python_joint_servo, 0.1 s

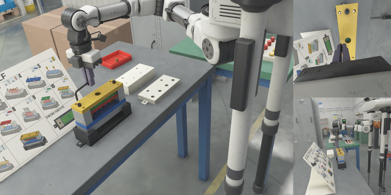R joints 31 95 -80 114 -81 97 -13, 640 193 192, 0 0 -100, -99 -12 0, 5. Torso joints 669. Base. Camera -93 735 698, 55 -62 -56, -79 -61 -10
arm.servo_j([0.550, 1.664, -1.403, 1.989, -1.421, 1.687, -0.232])
arm.gripper.move(0.005)
torso.move(0.669)
base.move(0.000, 0.000, 0.000)

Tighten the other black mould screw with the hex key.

arm.servo_j([0.546, 1.659, -1.398, 2.002, -1.422, 1.691, -0.227])
arm.gripper.move(0.000)
torso.move(0.668)
